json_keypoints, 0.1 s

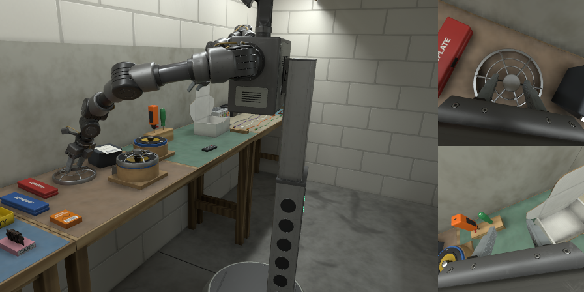R 513 -422 311, 67 -24 -71, -34 -94 0, 64. L 750 298 50, 48 -2 -88, -4 -100 0, 53. Base. Camera -191 1304 531, 29 -91 -29, -95 -31 3
{"right": {"points": [432.5, -392.9, 395.8, 526.9, -382.6, 311.3, 498.1, -461.3, 311.1]}, "left": {"points": [692.6, 300.7, 154.9, 748.9, 261.5, 49.9, 752.0, 334.2, 49.7]}, "base": [0.0, 0.0, 0.000]}

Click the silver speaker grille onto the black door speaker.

{"right": {"points": [432.6, -392.9, 395.7, 527.0, -382.6, 311.2, 498.2, -461.3, 311.0]}, "left": {"points": [691.9, 301.7, 155.6, 748.9, 278.1, 50.6, 750.7, 319.7, 50.4]}, "base": [-0.2, 0.0, 0.000]}
